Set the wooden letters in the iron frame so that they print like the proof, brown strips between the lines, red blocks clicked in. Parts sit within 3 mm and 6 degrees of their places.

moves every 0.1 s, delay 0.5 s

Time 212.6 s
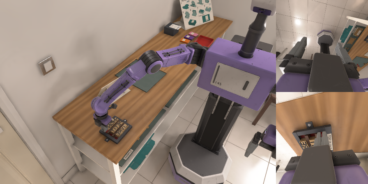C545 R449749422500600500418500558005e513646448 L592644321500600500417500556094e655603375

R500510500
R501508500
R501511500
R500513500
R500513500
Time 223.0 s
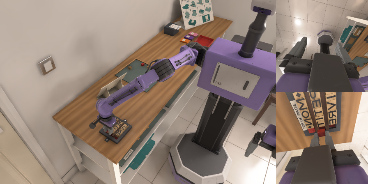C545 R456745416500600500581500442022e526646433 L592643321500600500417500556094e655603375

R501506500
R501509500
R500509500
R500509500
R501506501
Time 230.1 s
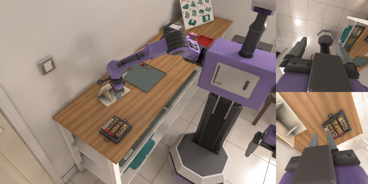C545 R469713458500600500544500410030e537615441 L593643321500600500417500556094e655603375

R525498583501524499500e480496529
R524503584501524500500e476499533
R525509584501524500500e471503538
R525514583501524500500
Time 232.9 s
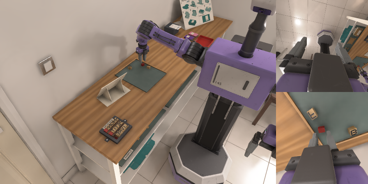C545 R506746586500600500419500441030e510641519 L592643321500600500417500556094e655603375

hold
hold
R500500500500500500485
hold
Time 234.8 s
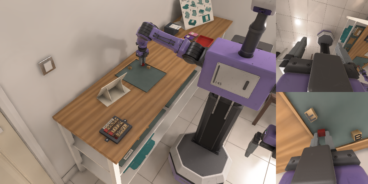C545 R506752587500600500420500440022e511645521 L592644321500600500417500556094e655603375

R486476440499481500500
R483478429499478500500
R482480423499476499500
R481482420499475499500
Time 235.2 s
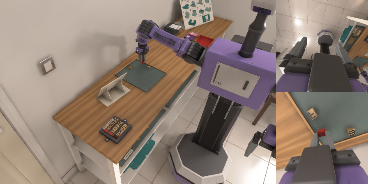C545 R505743585500600501421500438022e510639517 L592643321500600500417500556094e655603375

R481484419499475499500
R481486419499475500500
R481488419499476500500e520480444
R481490419499476500500
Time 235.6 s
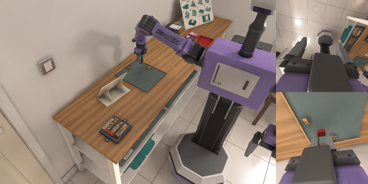C545 R501734568499600501434500425022e510626503 L592643321500600500417500556094e655603375

R481492418499475500500
R481494418500475500500
R481496418500475500500
R481498418499475500500
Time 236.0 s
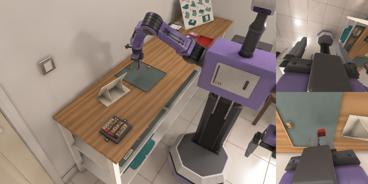C545 R495729541500600501458501409022e515615484 L592644321500600500417500556094e655603375

R480500418499475499500
R480502417499476500500e519506464
R480504417499476500500e517510465
R480507417499476500500
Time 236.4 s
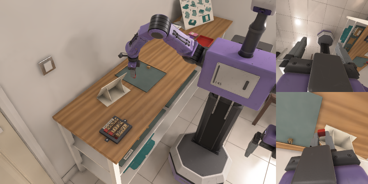C545 R488726514499600501485501401022e523610466 L592644321500600500417500556094e655603375

R480509417499475500500
R480511418499475500500
R481513418499475500500
R480515419499476500500
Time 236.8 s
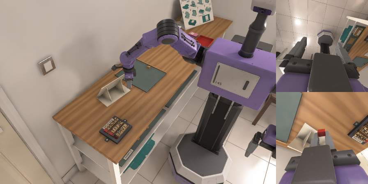C545 R482725487500600501514501401022e530610453 L592643321500600500417500556094e655603375

R481516419499476500500e498531478
R481518419499476500500e495535479
R481521421499476500500e493540481
R483528430499479501500
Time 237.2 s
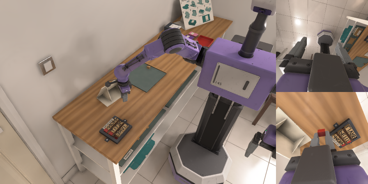C545 R476728460500600501541501409022e534615443 L593644321500600500417500556094e655603375

R486533443499482501500
R490528461499488501500
R494517476498493500500
R496507489
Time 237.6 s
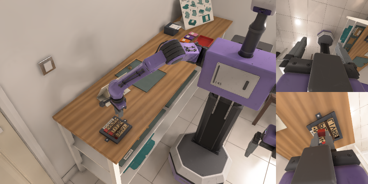C545 R469733433500600501565500424022e534625435 L592644321500600500417500556094e655603375

hold
R499500499
hold
hold
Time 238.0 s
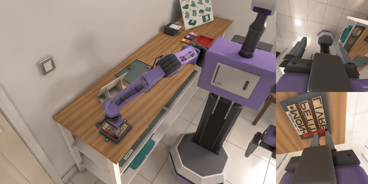C545 R465743413500600501580501440022e531639431 L592644321500600500417500556094e655603375

hold
R500502500
R501504500
R501507499501499501500
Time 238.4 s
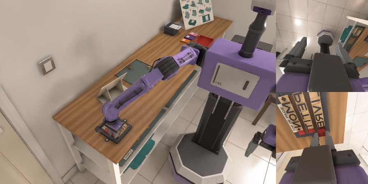C545 R464745410500600500581500442022e529642431 L593643321500600500417500556094e655603375

R500509500
R500509500
R501507501500500500500
R502505502
R502503503
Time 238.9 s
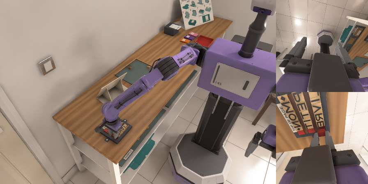C545 R464745410500600500581500442022e529642431 L592644321500600500417500556094e655603375

R502502503
R501502502
R501503501
R500505500
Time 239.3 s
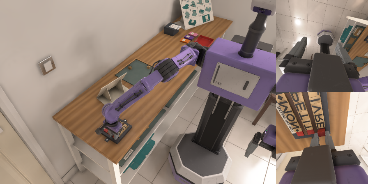C545 R464748410500600501582501443022e529644430 L592644321500600500417500556094e655603375

R500506500
R500507500
R500505500
hold
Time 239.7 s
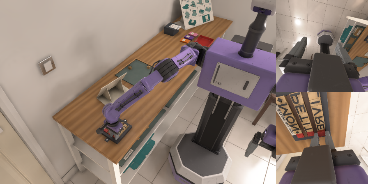C545 R465749411500600500582500442022e529644430 L592644321500600500417500556094e655603375

hold
hold
R500500500500500500510
R500500500500500500506
